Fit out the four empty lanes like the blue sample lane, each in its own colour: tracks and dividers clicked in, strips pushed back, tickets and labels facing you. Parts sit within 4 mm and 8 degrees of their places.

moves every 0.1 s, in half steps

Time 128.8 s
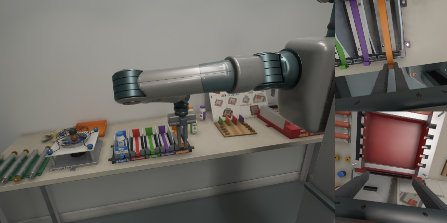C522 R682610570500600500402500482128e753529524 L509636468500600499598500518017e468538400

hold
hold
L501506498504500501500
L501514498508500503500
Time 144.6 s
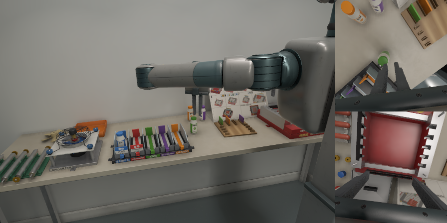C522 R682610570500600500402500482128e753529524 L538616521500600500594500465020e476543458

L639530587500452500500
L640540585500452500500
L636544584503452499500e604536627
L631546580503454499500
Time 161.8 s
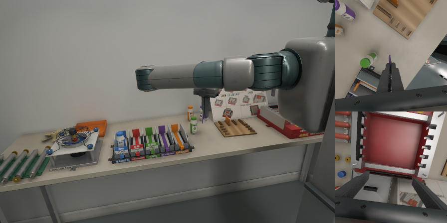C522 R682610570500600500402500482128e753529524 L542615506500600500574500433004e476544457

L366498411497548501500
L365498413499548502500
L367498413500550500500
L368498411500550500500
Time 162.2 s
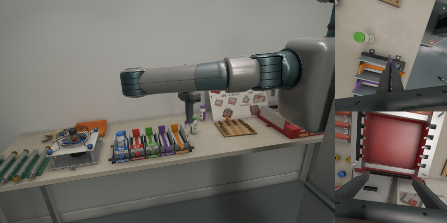C522 R682610570500600500402500482128e753529524 L518615490501600500551500414004e468541426

L368498411500548500500
L371498415499546502500
L379500422499544502500
L405510437499536502500
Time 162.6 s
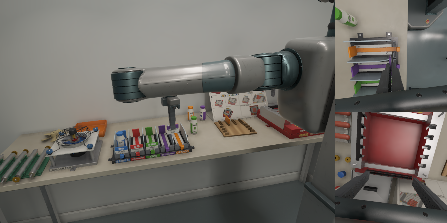C522 R682610570500600500402500482128e753529524 L495615476501600500526500404004e468536399

L435528456499526502500
L466552475
L486570491
L497564497
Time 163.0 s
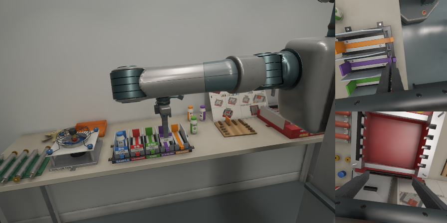C522 R682610570500600500402500482128e753529524 L489625472500600499518499402004e469534392

L501548498
L503524497
hold
hold
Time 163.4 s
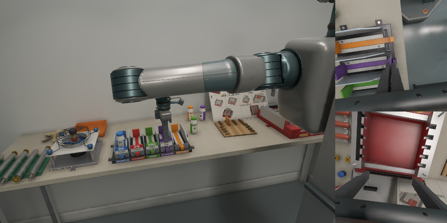C522 R682610570500600500402500482128e753529524 L489630472500600499518500402004e469535394

hold
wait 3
L504496501
L506496502
hold
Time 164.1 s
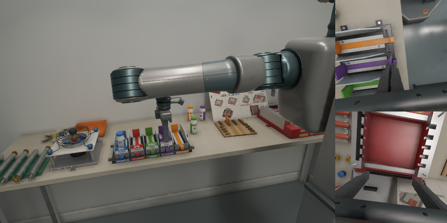C522 R682610570500600500402500482128e753529524 L489630472500600499518499402004e469535394

hold
hold
L501500498
L501504498502500501500
L501510496
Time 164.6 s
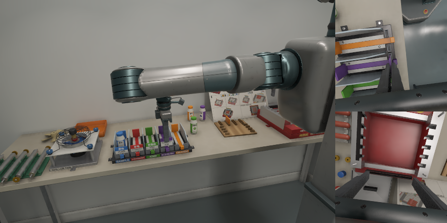C522 R682610570500600500402500482128e753529524 L489630472500600500518500402004e469535394

L503512497
L503514499
L503514499
L501512498
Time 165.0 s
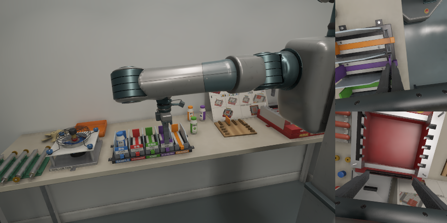C522 R682610570500600500402500482128e753529524 L490633472500600500518500402004e469535395

L501510498
hold
hold
hold
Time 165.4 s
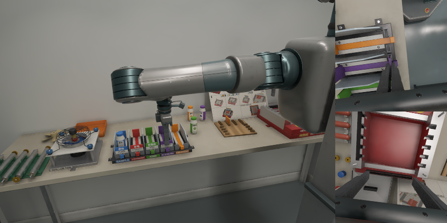C522 R682610570500600500402500482128e753529524 L489634472500600500518500402004e469536395

L503500499501500498516
hold
hold
hold
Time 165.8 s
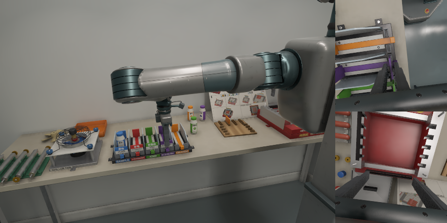C522 R682610570500600500402500482128e753529524 L489634472500600500518500402020e469536395

L501488498
L501474498
Re499502502 L504452499e501502490
L508434503499498502500
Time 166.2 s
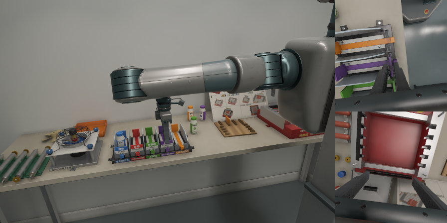C522 R682610570500600500402500482128e753529524 L490629472500600500518500402020e469535394

L524436515500490500500
L548456534500480500500
L578480557500468500500
L603496576500456500500
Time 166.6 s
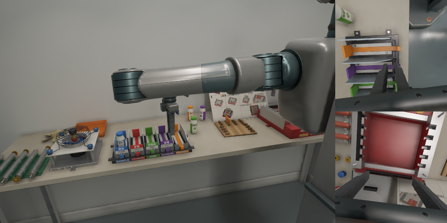C522 R682610570500600500402500482128e753529524 L498622479500600501531501405020e468537399

L619502588500448500500e492530650
L627506591500446500500e503530666
L628506594500444500500e515528675
L628508594500444500500e526528674
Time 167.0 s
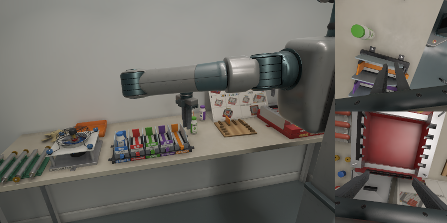C522 R682610570500600500402500482128e753529524 L520624496500600500560500420020e468542426

L630508594501444498500
L628508594500444500500
L628508594500444500500
L628510594502444501500
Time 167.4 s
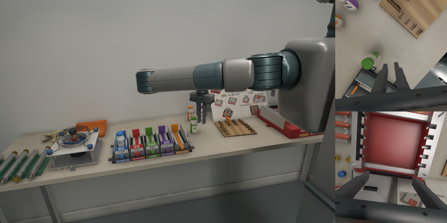C522 R682610570500600500402500482128e753529524 L543626513499600499584500445020e476548456

L628510594503444499500e586530647
L628510594503444499500e595526639
L628508594503444499500
L628508594502444501500
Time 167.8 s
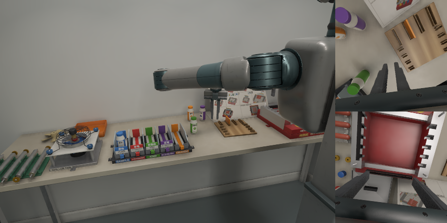C522 R683610570500600500402500482128e753529524 L565628530500600499597500476020e492552481

L623508590502446501500
L616506585503448499500
L594504569503458499500
L566500548503470499500
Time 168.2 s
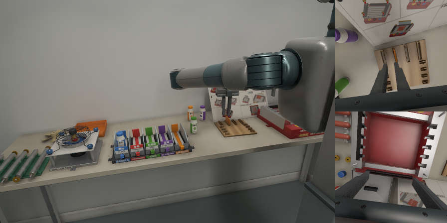C522 R683610570500600500402500482128e753529524 L585629544500600499600500506020e511557498

L537498528503482499500
L515498512
hold
hold
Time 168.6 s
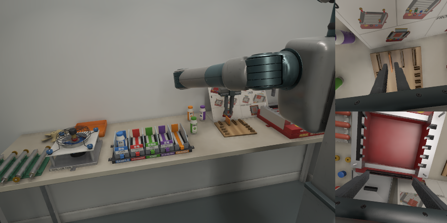C522 R683610570500600500402500482128e753529524 L588629547500600500599500511020e516558501

hold
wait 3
L498498495
hold
hold
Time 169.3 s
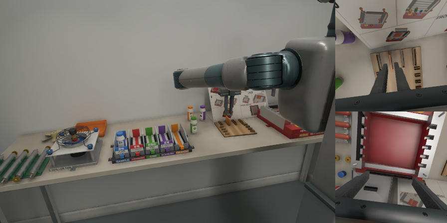C522 R683610570500600500402500482128e753529524 L588629547500600500599500511020e515558501

hold
L499512497
L499524497
L499540496
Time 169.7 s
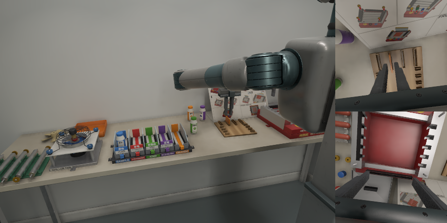C522 R683610570500600500402500482128e753529524 L588632546500600500599500511020e515559501

L499546497
L499544496e508518501
L499534497e506512500
L499520497
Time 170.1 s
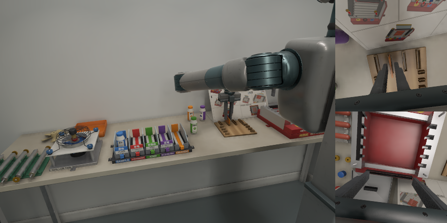C522 R683610570500600500402500482128e753529524 L588639546500600500599500511020e516562501

L499508497500500500500
hold
hold
hold
L499498497500500500480
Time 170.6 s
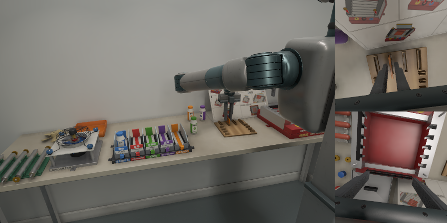C522 R683610570500600500402500482128e753529524 L588640546500600500599500511020e516562500

hold
hold
hold
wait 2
L499482497
